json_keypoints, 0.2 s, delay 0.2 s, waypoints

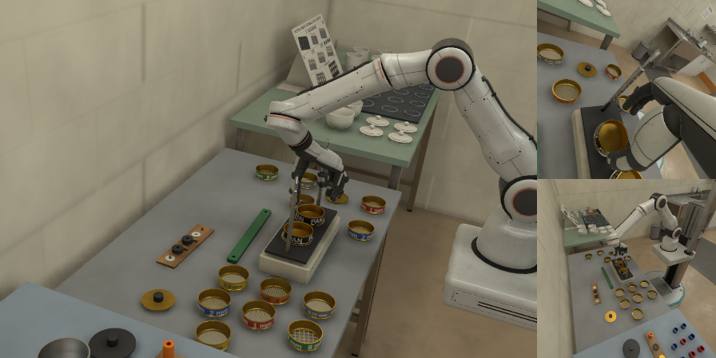R 582 -58 889, 0 0 -100, -67 -74 0, 95, tips 22 8 177, 34 124 178, 9 124 178, -14 58 85, -31 57 79. Base. Camera 223 1408 1688, 29 -84 -45, -93 -37 9
{"arm": {"points": [582.4, -57.7, 1008.9, 620.5, -15.7, 888.6, 543.4, -100.5, 889.2], "thumb": [21.8, 8.2, 176.7], "index": [33.9, 124.0, 178.0], "middle": [8.7, 124.2, 178.0], "ring": [-13.9, 57.7, 85.1], "little": [-30.7, 56.7, 78.5]}, "base": [0.0, 0.0, 0.000]}

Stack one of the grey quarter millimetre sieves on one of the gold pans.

{"arm": {"points": [579.0, -103.2, 1098.9, 617.2, -59.6, 978.7, 538.8, -145.7, 979.0], "thumb": [21.9, 7.2, 176.7], "index": [33.9, 125.0, 177.9], "middle": [8.7, 125.1, 178.0], "ring": [-13.8, 57.4, 92.4], "little": [-30.2, 57.2, 81.8]}, "base": [-0.2, -0.3, 0.000]}
